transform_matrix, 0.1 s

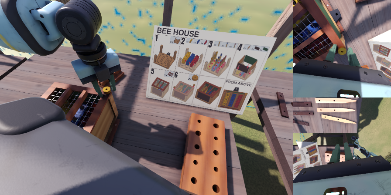R 440 -366 302, 0 0 -100, -86 -51 0, 14. L 376 289 163, 0 -1 -100, 88 -47 1, 36. Base. Head 29 52. Camera 189 36 480, 55 30 -78, 48 -88 0
right matrix: 0.506 -0.862 -0.003 0.440 -0.862 -0.506 0.001 -0.366 -0.003 0.002 -1.000 0.302; gripper: 0.014
left matrix: 0.466 0.885 0.002 0.376 0.885 -0.466 -0.008 0.289 -0.006 0.005 -1.000 0.163; gripper: 0.036
base: 0.000 0.000 0.000
head: 0.500 0.899

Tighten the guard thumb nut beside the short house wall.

left matrix: 0.685 0.728 -0.002 0.376 0.728 -0.685 -0.004 0.289 -0.004 0.001 -1.000 0.163; gripper: 0.018
